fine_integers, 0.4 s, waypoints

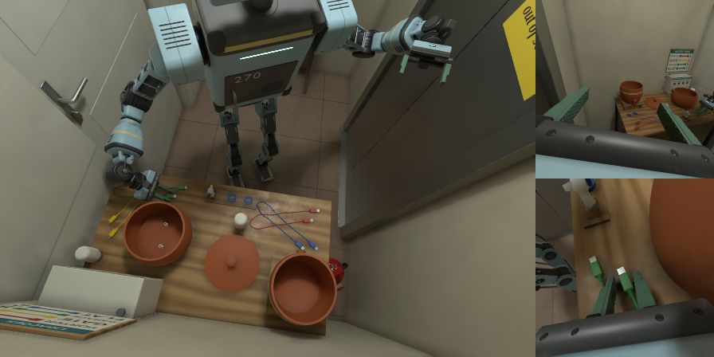R 288 -457 22, 36 57 -74, 85 -53 0, 28. L 342 434 484, 72 -69 -7, -69 -70 -19, 110. Base. Camera 725 -266 1103, -32 19 -93, 34 94 7
28801,-45711,2212,-23152,-12856,-8903,2810,34186,43443,48354,18206,-9462,18391,11000,0,0,0

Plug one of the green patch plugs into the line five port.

28798,-45710,1219,-23151,-12856,-8898,2810,34187,43440,48353,18207,-9462,18391,11000,-5,13,0
